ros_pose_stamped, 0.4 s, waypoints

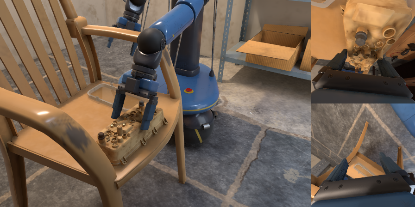R 339 -58 524, 49 -5 -87, -68 60 -42, 94. L 680 273 484, 51 2 -86, -4 100 0, 91. Camera 1138 681 905, -70 -49 -52, -57 82 0
right_pose: {position: {x: 0.3390, y: -0.0576, z: 0.5244}, orientation: {x: -0.425, y: 0.868, z: -0.137, w: 0.216}}
right_gripper: {position: 0.0940}
left_pose: {position: {x: 0.6797, y: 0.2728, z: 0.4837}, orientation: {x: -0.020, y: 0.965, z: 0.007, w: 0.263}}
left_gripper: {position: 0.0908}

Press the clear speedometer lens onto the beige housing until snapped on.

left_pose: {position: {x: 0.6798, y: 0.2728, z: 0.4884}, orientation: {x: -0.021, y: 0.965, z: 0.007, w: 0.263}}
left_gripper: {position: 0.0806}
